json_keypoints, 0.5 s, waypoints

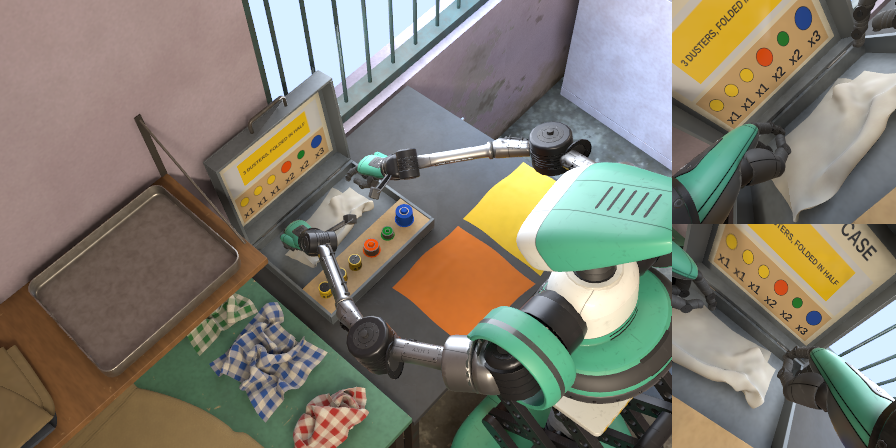R 700 -43 75, 9 -1 -100, 99 8 9, 0, tips 32 78 94, 28 110 122, 6 40 64, -10 38 59, -22 37 54. L 721 180 28, 9 0 -100, -99 13 -9, 0, tips 33 -78 94, 29 -110 121, 6 -40 64, -10 -37 58, -22 -37 54. Base. Camera -218 755 1751, 45 -33 -83, -70 -71 -10
{"right": {"points": [688.7, -42.2, 194.9, 689.8, -43.7, 74.5, 709.7, -42.2, 76.3], "thumb": [32.3, 78.3, 94.3], "index": [28.3, 109.5, 121.7], "middle": [5.6, 40.0, 64.2], "ring": [-9.9, 38.0, 58.7], "little": [-21.8, 37.4, 54.5]}, "left": {"points": [709.8, 180.3, 147.5, 710.7, 181.5, 27.1, 730.4, 178.8, 28.9], "thumb": [33.1, -78.1, 94.3], "index": [28.8, -110.1, 121.4], "middle": [5.5, -40.1, 64.3], "ring": [-10.2, -37.4, 58.2], "little": [-22.4, -37.1, 54.1]}, "base": [0.0, 0.0, 0.000]}

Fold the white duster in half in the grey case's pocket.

{"right": {"points": [683.9, -46.7, 198.4, 684.5, -48.3, 78.0, 704.3, -46.8, 79.8], "thumb": [32.3, 78.4, 94.4], "index": [28.3, 109.4, 121.7], "middle": [5.6, 40.0, 64.1], "ring": [-10.0, 38.1, 58.7], "little": [-21.8, 37.0, 55.4]}, "left": {"points": [710.1, 178.3, 140.0, 711.2, 179.5, 19.6, 730.9, 176.8, 21.4], "thumb": [33.1, -78.0, 94.3], "index": [28.9, -109.4, 121.1], "middle": [5.5, -40.1, 64.2], "ring": [-10.3, -37.5, 58.1], "little": [-22.2, -37.1, 54.0]}}
